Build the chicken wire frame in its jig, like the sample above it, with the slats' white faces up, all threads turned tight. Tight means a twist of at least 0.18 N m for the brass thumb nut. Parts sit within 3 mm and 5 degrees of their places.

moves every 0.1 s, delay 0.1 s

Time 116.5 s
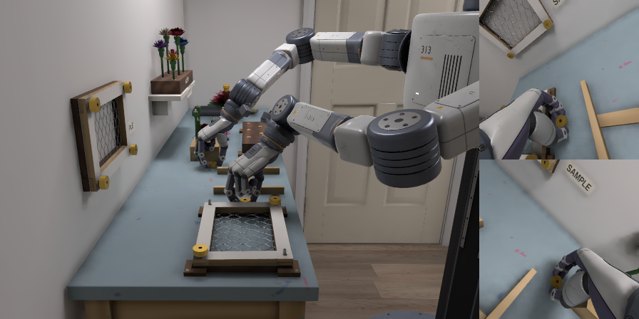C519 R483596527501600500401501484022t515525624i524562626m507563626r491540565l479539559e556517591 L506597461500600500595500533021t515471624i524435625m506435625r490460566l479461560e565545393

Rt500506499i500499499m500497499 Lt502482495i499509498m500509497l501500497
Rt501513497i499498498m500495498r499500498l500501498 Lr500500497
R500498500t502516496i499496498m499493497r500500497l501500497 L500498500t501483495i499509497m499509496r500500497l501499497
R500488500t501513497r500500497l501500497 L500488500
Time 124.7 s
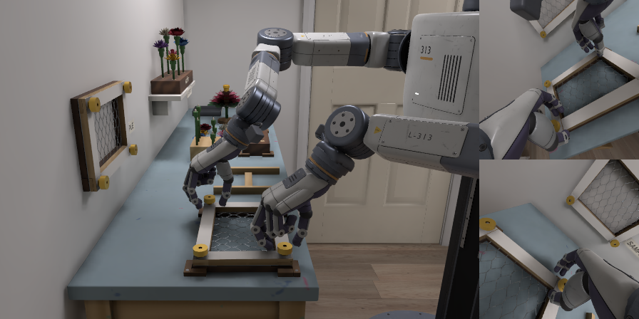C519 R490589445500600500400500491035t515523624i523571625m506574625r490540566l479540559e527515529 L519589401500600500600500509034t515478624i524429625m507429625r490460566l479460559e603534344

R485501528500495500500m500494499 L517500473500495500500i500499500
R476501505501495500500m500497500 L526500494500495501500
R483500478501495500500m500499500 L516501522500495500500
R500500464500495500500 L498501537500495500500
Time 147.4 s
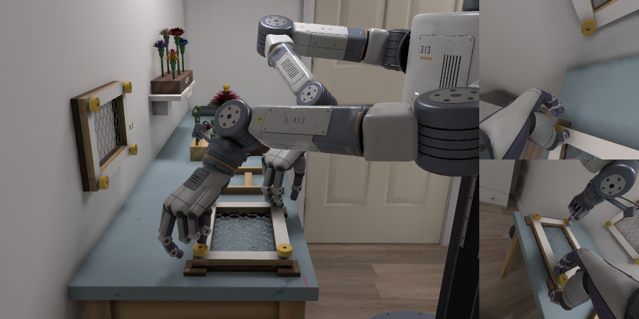C519 R526589450500600499422499437037t515523624i524573626m507578626r490540566l479539559e529507543 L483590397500600501578499562037t519481625i524429625m506428625r490460566l479461560e575533367

R475502494m499493499 L526500506t495495499
R496500474i499496500m500498500 L504501528t498498499e492500510
R517500470i500499500m500501500 L481501532e478498528
R527500486m500501500 L472501518t500501500e480499527
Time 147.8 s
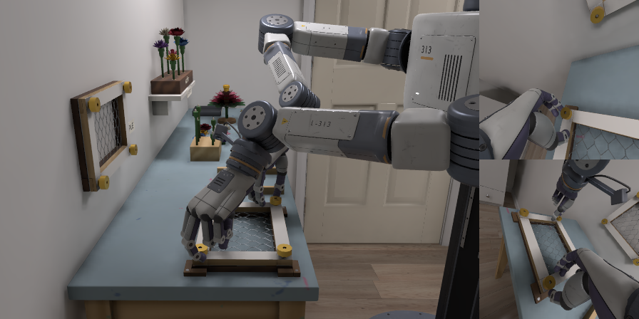C519 R521590446500600500422500438038t511518625i524571625m506570625r490540566l479539559e528508536 L488590400500600500578500563037t514477624i524423626m506427626r490460566l479461560e574533368

R525500509 L476500496m501505499e490499514
R504500528 L497499474e506498490
R482500531 L518499471
R472501516 L528500485t499499500
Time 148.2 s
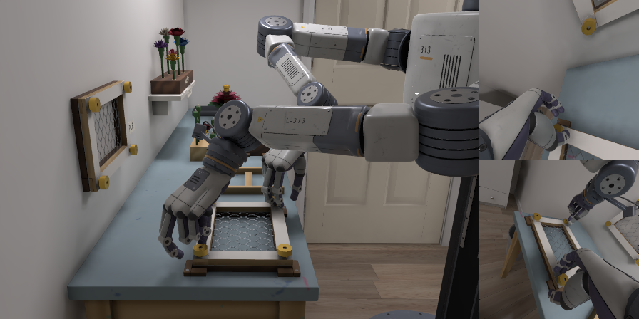C519 R526589450500600499422499437038t515522624i525573626m507578627r490540566l479539559e529508543 L483590397500600501578499562037t518481625i524429625m506429625r490460566l479461560e575532367

R475501494m500494499 L524500506t497495500
R495500474m500499500 L503501528
R514500471e496500466 L483501532t500499500
R514500489 L483501515e486499518
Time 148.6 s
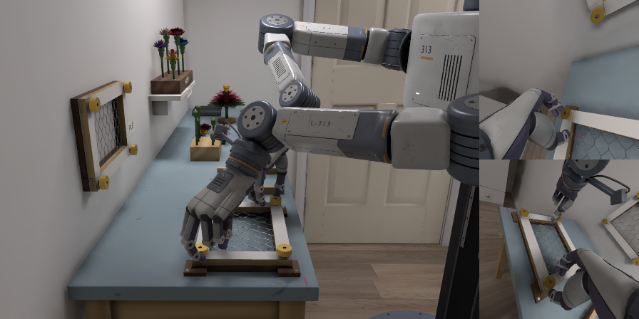C519 R520590446500600500422500438038t510518624i524571625m506571625r490540566l479539559e528507536 L488590400500600500577500563037t515477625i524423626m506427625r490460566l479461560e574534368

R504500511t505506500 L492500493i500504499e500497500
R500500516 L499499485i500501500m500505499e505497493
Rt500501500 Lm500501500
L500501498t500501500i500499500
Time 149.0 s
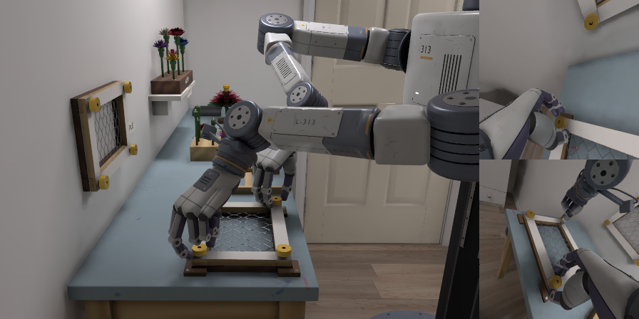C519 R523590449500600500422500438033t516523625i524571625m506571625r490540566l479539559e528507539 L485590399500600500578500563033t515477625i524429625m506429625r490460566l479461560e574533368

R499501499t499499500
hold
hold
hold
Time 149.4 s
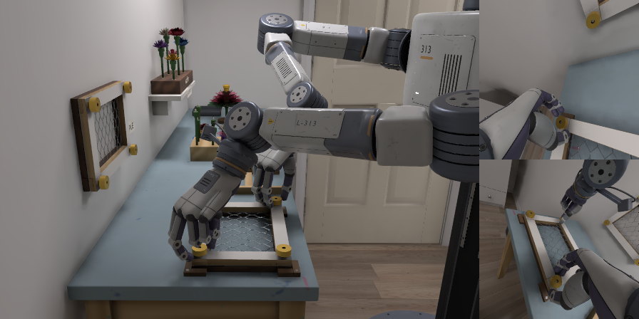C519 R523590448500600500422500438034t515522625i524571625m506571625r490540566l479539559e528507539 L485590398500600500578500562034t515478625i524428625m506429625r490460566l479461560e574533368

hold
Rt500506500i500495500m500495500 Lt500495500i500504500m500505500
R499500500
Rt500506500i500495500m500495500 L500499500500501500500t500495500i500504500m500505500
R500500500500501500500t500502500i500495500m500495500 Lt500495500i500504500m500505500
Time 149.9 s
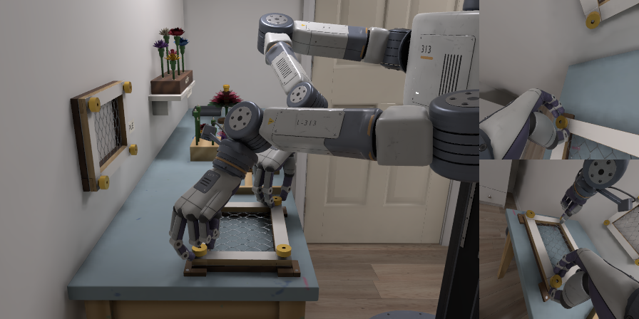C519 R522590448500600500422500438025t515526625i524567625m506567625r490540566l479539559e528507539 L485590398500600500578500562026t515474625i524432625m506433625r490460566l479461560e574533368

Rt500500499i500495500m500495500 Lt500495500i500504500m500505500
R500500500500502500500i500495500m500495500 L499500499500501500500t500500499i500504500m500505500
R499500500500507500500t500506499i499498499m500498499 L499500499500507500500t500501499i500505500m500500499
R500500500500513500500t501517496i499494498m500495497r500500498l500500498 L500500500500513500500i500505500
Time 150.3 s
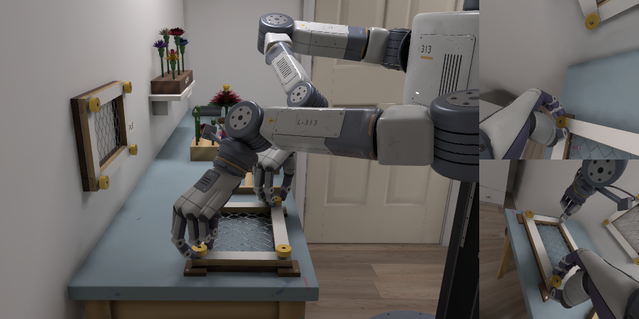C519 R522590448500600500420500440021t515526624i524562626m506562626r490540566l479539559e528507538 L485590398500600500580500560022t515474625i524437625m506437626r490460566l479461560e575533367

R500500500500516500500t503526492i498490496m499490495r500500497 L501500500500516500500i500505500
R500500500500517500500i498489496r500500497l501500497 L500500500500517501500t500495499i500502499m500502499
R500500500500518500500t505525491i498488496m500489495r500500497 L500501500500518500500t501487497i499505498m500506498r500500498l500500498
R499500500500518500500t507526490i498487495r500500497l501501498 L500501500500518500500i499505498r500500497l501500497
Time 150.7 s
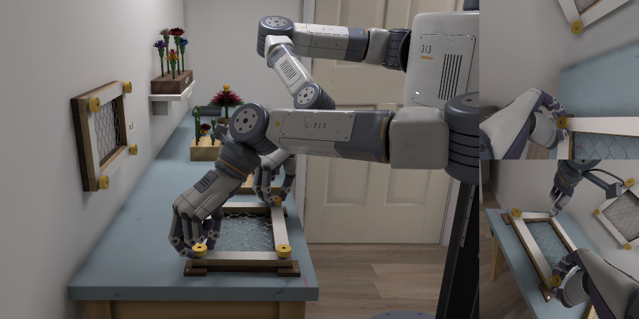C519 R523590448500600499408500460017t512530624i524562625m506561625r490540563l479539557e527509533 L485590398500600500592500540020t515473624i524439625m506437625r490460566l479461560e578533363

R499500500501517500500t508526491m500489495r500500497l501501498 L500500500500517500500t500486496i498507497m500506498r500500497e507495491
R499500500501517500500r500500497l500500498 L500500500500516500500t499484496i498509497m499507498r500500497l501499497
R499500500500513500500t509526491l500500498 L500500500500513500500t499482494i498510496m499508497r500500497
R500500500500508500500r500501497l500500498 L500500500501509500500t499479493i498511496m500509496r500500497l500500498
